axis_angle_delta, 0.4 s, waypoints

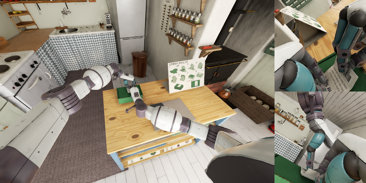R 730 -117 106, 75 0 -67, 67 -3 75, 0, tips 22 52 152, 25 66 154, 9 56 78. L 809 -116 96, 1 -10 -100, -4 99 -10, 4, tips 21 -47 152, 30 -70 154, 6 -71 154. Base. Head -13 45. Camera 103 -18 751, 69 -16 -71, -22 -97 0

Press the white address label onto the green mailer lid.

right position: 0.2 0.0 0.2; rotation: -0.41 -0.22 0.89 0.1; thumb: 0.0 -0.1 0.0; index: 0.0 0.1 0.0; middle: 0.0 0.0 0.0
left position: 0.0 0.1 -1.0; rotation: 0.00 0.00 1.00 0.5; gripper: 0.0; thumb: 0.1 -0.7 -0.2; index: 0.0 0.5 -0.2; middle: 0.0 0.2 -0.1
base: 0.0 0.0 0.0
